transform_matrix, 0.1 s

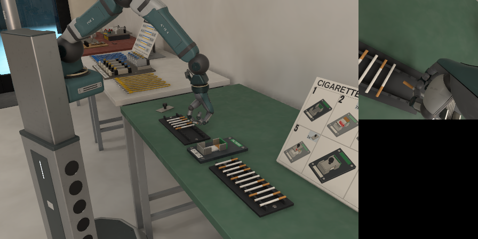R 256 -465 58, -45 37 -81, 61 -54 -58, 0, tips 18 37 106, 19 53 107, 6 44 69. Base. Camera -686 -1253 590, 68 62 -38, 66 -75 -6
matrix: 0.649 0.615 -0.448 0.256 0.760 -0.535 0.368 -0.465 -0.014 -0.580 -0.815 0.058; gripper: 0.000; thumb: 0.018 0.037 0.106; index: 0.019 0.053 0.107; middle: 0.006 0.044 0.069
base: 0.000 0.000 0.000

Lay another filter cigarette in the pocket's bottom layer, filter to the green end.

matrix: 0.892 0.384 -0.241 0.240 0.453 -0.772 0.446 -0.504 -0.015 -0.507 -0.862 0.058; index: 0.019 0.052 0.106
